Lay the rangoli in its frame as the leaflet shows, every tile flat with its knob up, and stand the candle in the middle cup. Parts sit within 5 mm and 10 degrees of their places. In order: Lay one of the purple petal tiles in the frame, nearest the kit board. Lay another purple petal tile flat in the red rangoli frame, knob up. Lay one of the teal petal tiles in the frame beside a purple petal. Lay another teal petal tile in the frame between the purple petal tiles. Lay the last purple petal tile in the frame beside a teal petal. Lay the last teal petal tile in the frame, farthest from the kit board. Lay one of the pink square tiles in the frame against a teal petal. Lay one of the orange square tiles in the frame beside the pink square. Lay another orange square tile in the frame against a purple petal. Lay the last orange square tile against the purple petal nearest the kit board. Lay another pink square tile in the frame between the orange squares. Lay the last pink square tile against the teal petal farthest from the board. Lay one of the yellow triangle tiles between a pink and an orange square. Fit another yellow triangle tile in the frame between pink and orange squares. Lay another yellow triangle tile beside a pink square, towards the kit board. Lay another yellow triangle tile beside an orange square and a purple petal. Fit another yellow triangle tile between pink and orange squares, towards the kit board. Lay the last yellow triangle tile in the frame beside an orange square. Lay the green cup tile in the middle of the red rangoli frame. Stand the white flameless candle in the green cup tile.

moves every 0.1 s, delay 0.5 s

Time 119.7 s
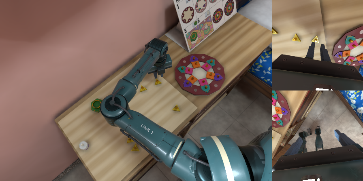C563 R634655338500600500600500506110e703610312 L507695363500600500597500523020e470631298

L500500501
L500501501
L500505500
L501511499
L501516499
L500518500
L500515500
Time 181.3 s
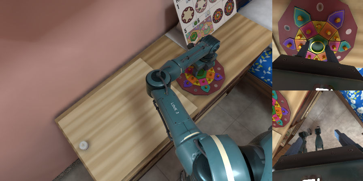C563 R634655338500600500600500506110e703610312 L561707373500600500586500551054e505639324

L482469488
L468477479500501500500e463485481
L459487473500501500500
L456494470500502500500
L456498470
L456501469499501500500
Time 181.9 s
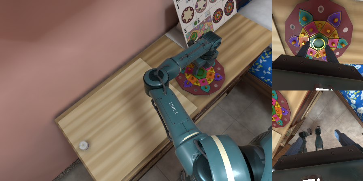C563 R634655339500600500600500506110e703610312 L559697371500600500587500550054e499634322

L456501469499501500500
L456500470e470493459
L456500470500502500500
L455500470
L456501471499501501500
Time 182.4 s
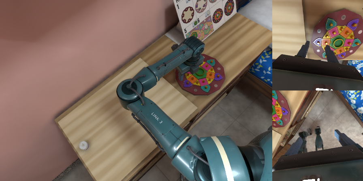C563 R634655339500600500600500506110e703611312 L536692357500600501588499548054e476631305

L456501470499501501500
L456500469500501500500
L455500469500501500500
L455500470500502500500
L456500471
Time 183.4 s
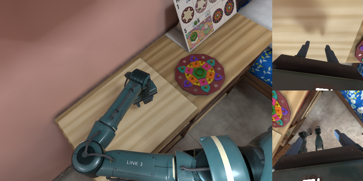C563 R634655339500600500600500506110e703611312 L485692325501600500590499543054e456625254

L456500471500501500500e508499473
L455501471501501501500
L455501470500502501500
L456499470
L456500470
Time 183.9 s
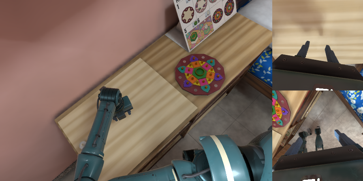C563 R634655338500600500600500506110e703610312 L460692310500600500591500541054e458622234

L457501471500501501500
L461503474500502501500e501503497
L470506480
L481509487500501500500
L492509494
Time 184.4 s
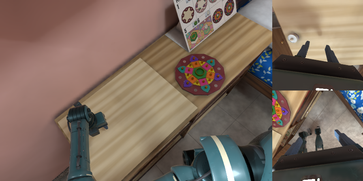C563 R634655338500600500600500506110e703610312 L435692294500600500592500539054e461621225

L498506498
L500503500
hold
hold
hold
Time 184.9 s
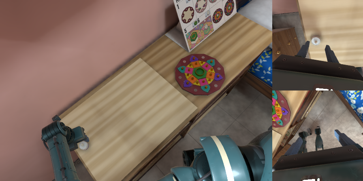C563 R634655338500600500600500506110e703610312 L418695284501600500593499537054e461622224

L500506500500500500493
L500512500
L499516500
L500518500
L500515500
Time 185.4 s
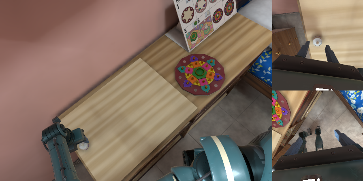C563 R634655339500600500600500506110e703610312 L418696284500600500593500537054e461622225

L500510500
L500505500
hold
hold
L500500500500500500486
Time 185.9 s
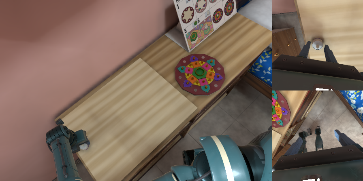C563 R634655339500600500600499506110e703610312 L418704284500600500593500537047e460622227

hold
hold
hold
L500499500
L500494500
L501487501
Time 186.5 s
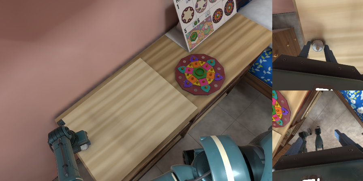C563 R634655339500600500600499506110e703610312 L418705284500600500593500536038e460622227

L508478505
L517471511
L528473518e503499493
L537481525e500500500
L542490529e498502504
L544496530
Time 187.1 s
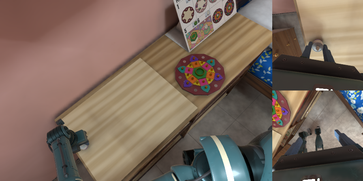C563 R634655338501600500600499506110e703610312 L419701284500600500593500537036e461621226

L545499531
L544500530
L545500530
L544500530499500499500
L544500531
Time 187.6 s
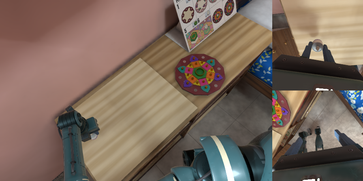C563 R634655339501600500600499506110e703610312 L437691296500600500593500537036e460621226

L544500530
L544500529
L544500529
L544500530
L544500531
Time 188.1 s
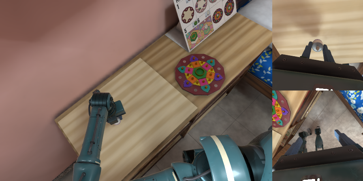C563 R634655339501600500600499506110e703610312 L465691313500600499593500537036e457623239

L544500530e504505548
L544500530e508503549
L544499530
L544500530
L544500530
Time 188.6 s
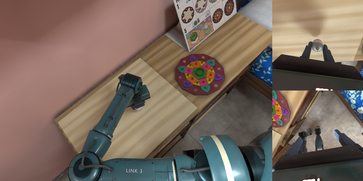C563 R634655339501600500600499506110e703610312 L491691329500600500593500537036e456627262

L544500530
L543500529
L545500530e530502543
L545500531500500500500e534501542
L544500530e536501538
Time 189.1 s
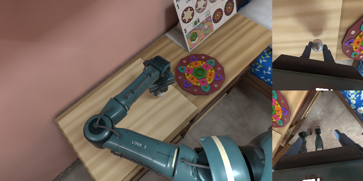C563 R634655338501600500600499506110e703610312 L513691343500600500593500537036e465629289

L544500529e539502535
L543501530e540502531
L539507527e538504525
L533513523
L521516515
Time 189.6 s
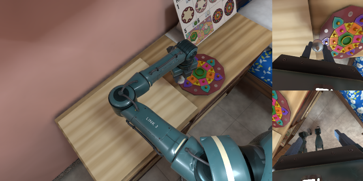C563 R634655339501600500600499506110e703610312 L538691358500600499593501537036e483631312

L509516507
L502511502
L500505500
L500502500
hold
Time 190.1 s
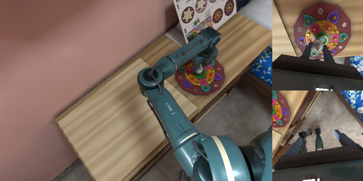C563 R634655339501600500600499506110e703610312 L560695372500600500593501537036e503634324

hold
hold
L500501500
L500503500
L500506500
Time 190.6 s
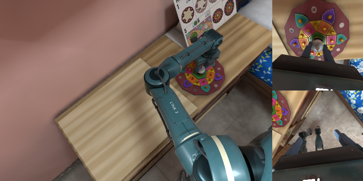C563 R634655338500600500600500506110e703610312 L562699373500600500593500537036e504635324

L500507500
L500507500
L500507501
L500506501
L500504500
L500502500
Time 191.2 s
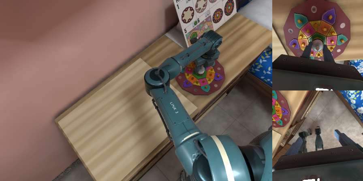C563 R634655339500600500600500506110e703610312 L562701373500600500593500537036e504636324

L500501500
hold
hold
L500501500500500500515
hold
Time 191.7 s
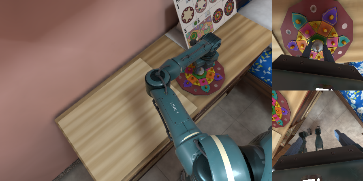C563 R634655338500600500600500506110e703610312 L562704373500600500593500537036e505638324

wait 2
L500496500
L500491500
L500482499
L500470499
L499460495e494480500
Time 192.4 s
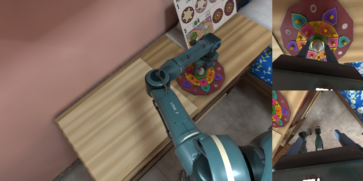C563 R634655339500600500600499506110e703610312 L562704373500600500593500537051e505638324

L497456488e490476498
L496456480e485479494
L494459471e480481491
L493463465
L493469460
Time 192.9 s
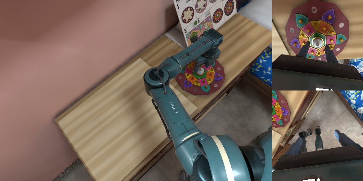C563 R634655339500600500600500506110e703610312 L561693372500600500593500537051e503632324

L493474460
L493479462
L494485470
L496490479
L498494488
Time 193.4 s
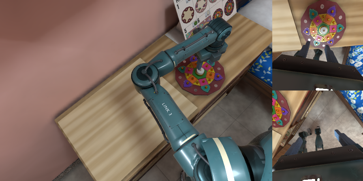C563 R634655338500600500600500506110e703610312 L557669356500600501593500537051e492622318

L499497494
hold
hold
hold
hold
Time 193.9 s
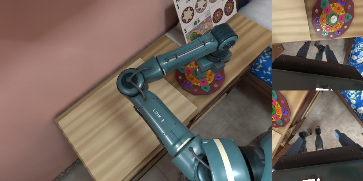C563 R634655338500600500600500506110e703610312 L554662342500600501593500537051e485619313

hold
hold
hold
hold
hold
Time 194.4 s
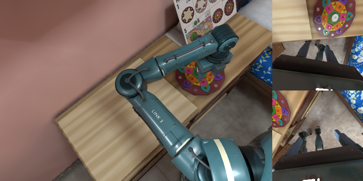C563 R634655339500600500600499506110e703610312 L554661341500600500593500537051e485619313

hold
hold
hold
hold
hold
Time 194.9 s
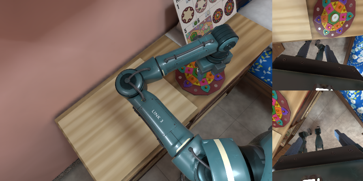C563 R634655339500600500600499506110e703610312 L554661341500600500593500537051e485619313

done
